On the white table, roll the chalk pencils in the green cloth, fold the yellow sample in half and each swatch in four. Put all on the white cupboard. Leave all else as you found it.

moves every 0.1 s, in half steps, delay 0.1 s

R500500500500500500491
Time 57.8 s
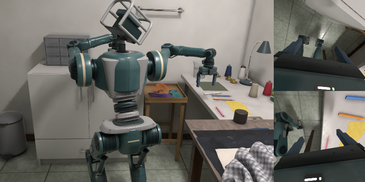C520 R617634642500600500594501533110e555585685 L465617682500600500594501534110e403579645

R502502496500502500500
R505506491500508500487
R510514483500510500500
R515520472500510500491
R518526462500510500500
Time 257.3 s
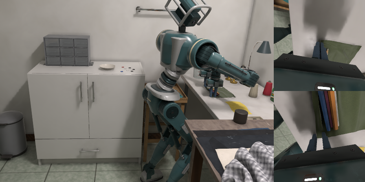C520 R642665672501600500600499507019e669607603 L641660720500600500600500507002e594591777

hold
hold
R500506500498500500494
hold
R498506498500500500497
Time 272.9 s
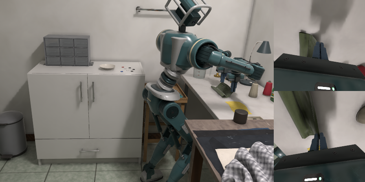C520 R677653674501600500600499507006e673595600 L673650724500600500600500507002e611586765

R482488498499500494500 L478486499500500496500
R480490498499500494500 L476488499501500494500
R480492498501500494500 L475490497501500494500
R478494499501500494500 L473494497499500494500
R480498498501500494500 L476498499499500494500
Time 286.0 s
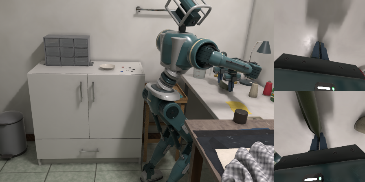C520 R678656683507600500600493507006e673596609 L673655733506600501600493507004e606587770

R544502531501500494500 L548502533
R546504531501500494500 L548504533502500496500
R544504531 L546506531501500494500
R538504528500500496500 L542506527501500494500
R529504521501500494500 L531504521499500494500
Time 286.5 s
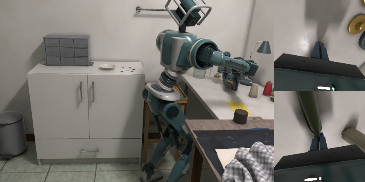C520 R690657692511599500599489507006e672595618 L686656742511599501599489507004e611588766

R522506514501500494500e498496514 L522506514
R513510507e499496508 L513508507502500498500
R504512502 L506512501502500498500
R502514500 L502514502
R502516500 L500516500
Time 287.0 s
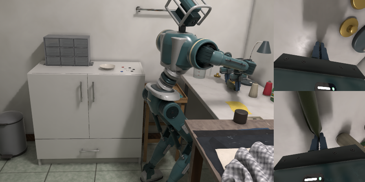C520 R695659695514599501599486507006e671595623 L691658745514599501599486507004e613589763

R502516500 L502516500
R500514500 L502514500
R500510500 L500510500
R500508500 L500508500
hold
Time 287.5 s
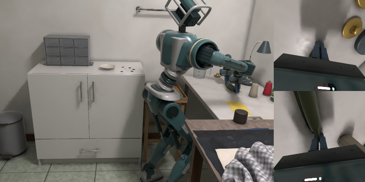C520 R696663695514599501599486507006e671596623 L692662745514599501599486507004e613591762

hold
hold
hold
R500500500500500500524 L500500500500500500526
hold
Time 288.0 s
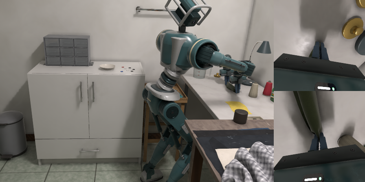C520 R696664695514599501599486507006e671597623 L692662745514599501599486507004e613592762

hold
hold
hold
hold
R500498500500500500503
R500492500 L500492500
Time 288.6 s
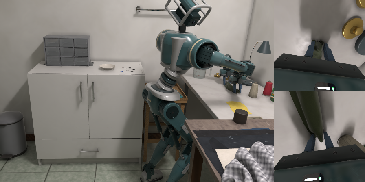C520 R696664695514599501599486507030e671597623 L692662745514599501599486507030e613592762

R498484500500500500505 L498484500500500500505
R496474498 L496474500
R496466498 L494466501
R490456497500500502500 L490458499500500502500
R481452496498500504500 L484454500498500504500
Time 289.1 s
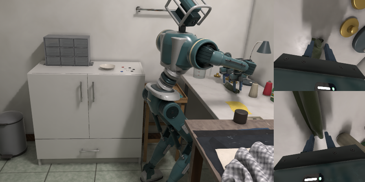C520 R695658695514599501599486507035e671594622 L691657745514599501599486507035e612589764

R477454493498500504500 L476454501499500506500
R473462491498498504500 L470460502
R475478489498488504500 L466472500500500504500
R478494486498476504497 L462482501499500506500
R480502482498470504500e505494477 L456488501
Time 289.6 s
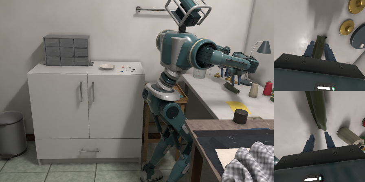C520 R689647693511599500599489511035e673591619 L684646745511599501599489507035e608583769

R481502476498468504500 L452490500500500504497
R481500474498468504500 L446492500500500504500
R481502472497468504500 L443492499498500504500
R482502468497468504500 L439494499499500506500
R482500466498470504497 L439494499
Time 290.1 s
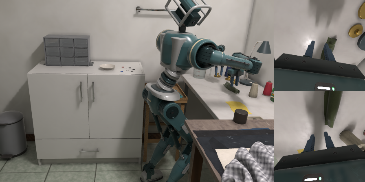C520 R683648687507600501591493540032e674590612 L670643745507600501599493507032e599582776

R484500466498470504500 L437494499498500504500
R484500466498470504500 L437494499499500506500
R484500466497468504500 L437496499
R486500465496468502500 L439498499500500504497e462488517
R488500467498470502500 L444500501499500506497
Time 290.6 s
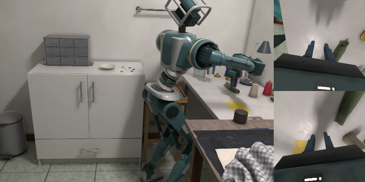C520 R679648677503600501576497565029e675590602 L653642745503600501600497507032e587581783

R488500469498470504497 L448500502
R489504471498470502497 L448500504
R488504469500470500500 L448500504
R490508467500470500500 L446502504
R490512467500470500500 L444504507
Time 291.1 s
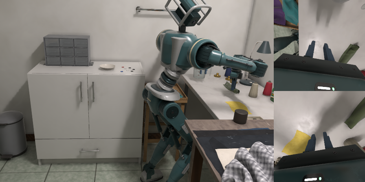C520 R675648669501600500553499584026e674589594 L638642746501600500600499507029e576579787

R490514467498470500500 L445506509
R492516465498470500500 L447506508
R492518467500470500500e494494468 L451504508
R492516471500470500500 L455504507
R493514475500470500500 L459506509
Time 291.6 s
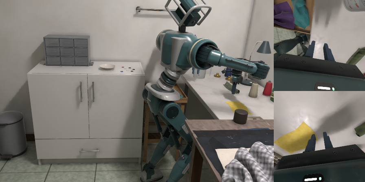C520 R672652659501600500527500596026e672589585 L623643748501600500600499507029e561579789

R495512478500470502497 L467506508
R496510484500470502500 L476504505
R497506490500472500500 L486502502
R498504496500484500500 L492500501
hold
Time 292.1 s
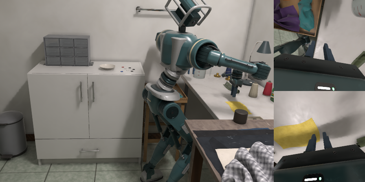C520 R671655654500600501499499600023e671589580 L615644750501600500600499507029e552578789

R502500500500500500500
L502500500
hold
hold
hold
R500512496
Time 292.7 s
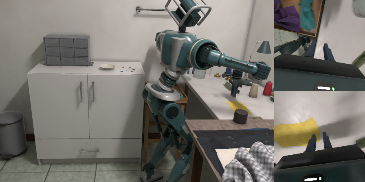C520 R671655654500600501496499600023e671589580 L615644750500600500600500507029e552578789

R499524494
R499532492
R499532494
R500526496
R500518498
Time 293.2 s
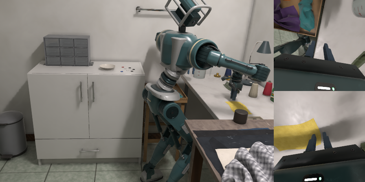C520 R671661653500600501497499600023e670591579 L615644750500600500600500507029e552578789

R500514500
R500512500
R500508500
R500506500
hold
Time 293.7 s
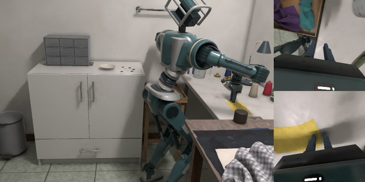C520 R671665653500600501497499600024e669593579 L615644750500600500600500507029e552578789

hold
R500506500500500500493
hold
hold
R498506500500500500497
hold
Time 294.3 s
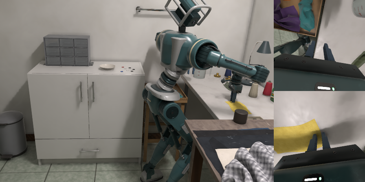C520 R671665653500600500497500600017e669593580 L615644750500600500600500507029e552578789

hold
R498506500500500500494
hold
R500506500502498500497
hold
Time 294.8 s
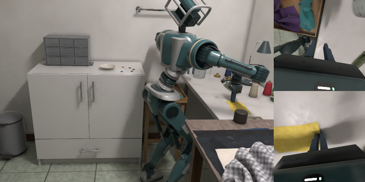C520 R671665653501600500497500600007e670593580 L615644750500600500600500507029e552578789

R498506500500500502497
hold
hold
R498506498500500500500
hold
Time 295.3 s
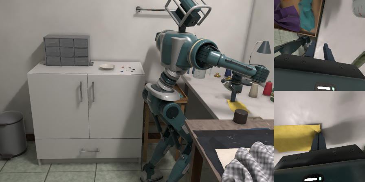C520 R671665653500600500496500600002e669593580 L615644750500600500600500507029e552578789

hold
R498502498
R498498496
R500490496
R501480494
R501478492
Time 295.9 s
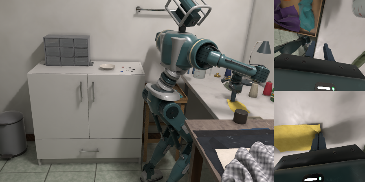C520 R671663652500600500496500600002e669593579 L615644750500600500600500507029e552578789

R499478492
R499478490
R500478486
R502480482
R501480478
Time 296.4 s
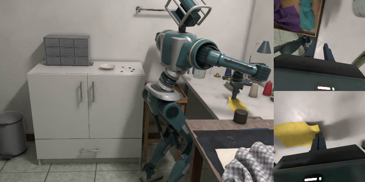C520 R671657649500600500496500600002e669590575 L615644750500600500600500507029e552578789

R501480476
R501482476
R501486476502500500500
R499490474
R501490472504500502500
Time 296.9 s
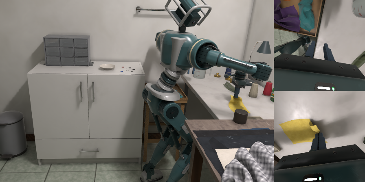C520 R671652642501600502496499600002e666587568 L615644750500600500600500507029e552578789

R501490472504500502500
R501492472504500502500
R501494472504500500500
R500496470504500500500
R500496470506500501500
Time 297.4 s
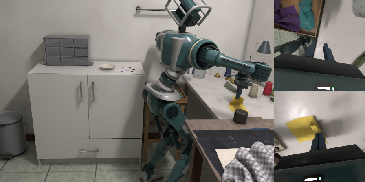C520 R671650634500600505496495600002e660584559 L615644750500600500600500507029e552578789

R501500472506500501500
R500502470506500501500
R500504470506500499500
R500506470506500499500
R501508472506500501500
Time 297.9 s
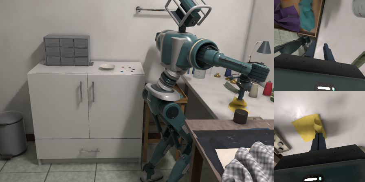C520 R671650626500599511496489599002e652582550 L615644750500600500600500507029e552578789

R501510472508500501500
R501510472508500501500
R501510474506500501500
R501512476506500499500
R501516476506500499500
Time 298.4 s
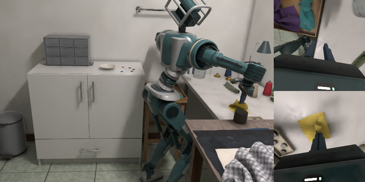C520 R671653618499598518497482598002e644581542 L615644750500600500600500507029e552578789

R501520478506500501500
R502520480506500501500
R500516484506500499500
R499512488506500499500
hold
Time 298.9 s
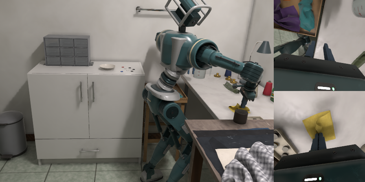C520 R671658613499597524496476597002e638579538 L615644750500600500600500507029e552578789

hold
hold
hold
R500498504508498501500
R499492506514496500500
R499486508516496500500
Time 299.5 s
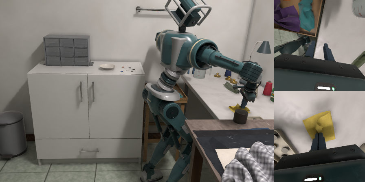C520 R671658613498596528496472596002e637579538 L615644750500600500600500507029e552578789

R497484508518496500500
R497482510518496500500
R497482510516496500500
R499484512514496500500
R501486512514498500500
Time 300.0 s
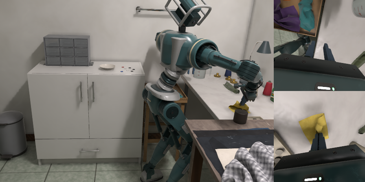C520 R671653616497591542492458590002e632577535 L615644750500600500600500507029e552578789

R499488512512500501500
R497488512512502501500
R497490512512500503500
R499494508512500503500
R500498504
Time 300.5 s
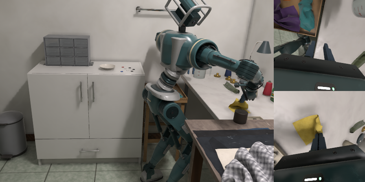C520 R670650619496585553492447584002e631576534 L615644750500600500600500507029e552578789

R500500500502500500500
hold
hold
R500502496 L505500491496500500503
R501504492 L512500482492500501505
R500506486500498498500 L523500471492500499500
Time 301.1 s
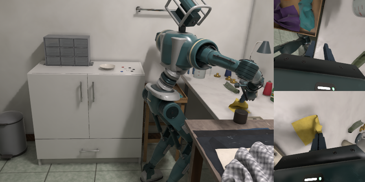C520 R670650619496584555492445583002e630576534 L615644749500600499600500507032e553579789

R500510482 L529500458492500499500
R502512482 L536500449490500499500e558502497
R502512482 L543500442490500499504
R500512482 L547500438490500499500
R500512484 L545500436490500499500
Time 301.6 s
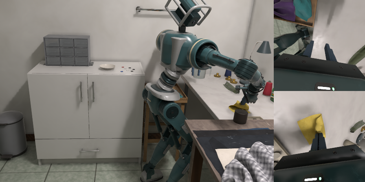C520 R671652614497584554491446583002e628575533 L624644737501600490600500507038e566580789

R500512486 L543500436492498499500
R500512486 L541500439492498499503
R501512488 L540500443490500499500
R501512490 L538500443488500499500
R499508492500498500500 L538500443488500497500
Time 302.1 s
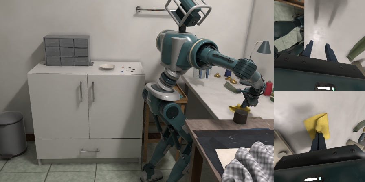C520 R671656610497584554491446583002e627574533 L636644720501598482600500508041e584584784

R499506494 L538500443488500497503
L537502441488500499500e547508474
L539504439488500499500
L539504441488500497500
L537504441488500497503
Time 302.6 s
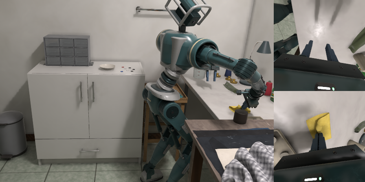C520 R671657609496584554490446583002e627574533 L646644704502596471600501508044e597587777

L537502439488500497500
L535504437488500499500
L531504440488500499500
L527504442490500497503
L523504443490500497500
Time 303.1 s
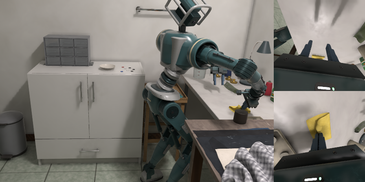C520 R671657609496584554490446583002e627574533 L656646687502592460600501507047e608592767

L521504441488500499500
L519504441488500499500
L515506440490500497500
L515508436492500499500
L514508434492500499503
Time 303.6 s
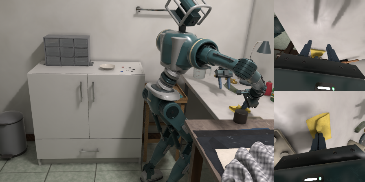C520 R671657609496584554490446583002e627574533 L662647671503587451600500507050e615597758

L514510432490500499500
L512510434490498499500
L513510438492498497500
L511510442492500499500
L510508448490500499500
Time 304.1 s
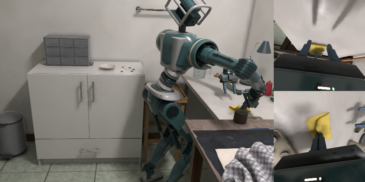C520 R671657609496584554490446583002e627574533 L665650653504582444600500508053e621602745

L507506459490500499500
L505504471490500499503
L504500479492500499500
L503500490
L500500498498500498500
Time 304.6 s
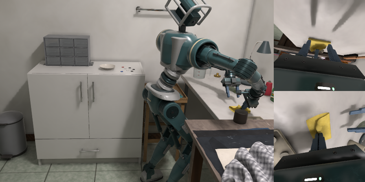C520 R671657609496584554490446583002e627574533 L667651642504577437600500507056e622606738

hold
hold
hold
hold
L501502494
L500504484
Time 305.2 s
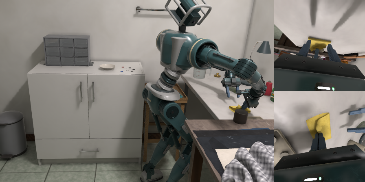C520 R671657609496584554490446583002e627574533 L667651642505577436600500507056e622606738

L501506474
L502506466
L501508462
L501510460
L502510464
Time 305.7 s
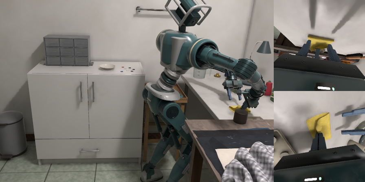C520 R671657609496584554490446583002e627574533 L668653633505577436600500507056e624607732

L500512470
L501518474
L501520478
L502520484
L501520490
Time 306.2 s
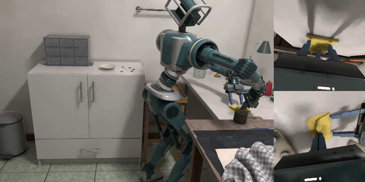C520 R671657609496584554490446583002e627574533 L668658626505577436600500507056e625609724

L499516494
L500512496
L502508498500500500497
L500506500
L500504500
